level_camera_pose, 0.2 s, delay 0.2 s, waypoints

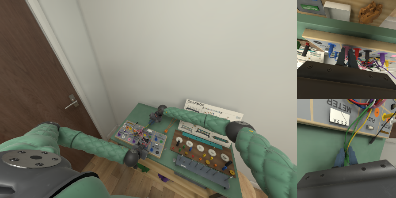R 20 795 603, -50 87 -4, -87 -50 2, 14. L -24 779 363, 37 69 62, -86 0 51, 11. Camera 827, 0 63 78, 100 0 0
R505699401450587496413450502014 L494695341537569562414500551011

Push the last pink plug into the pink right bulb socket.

R505699401450587497413450502014 L494695341536570561414500551016
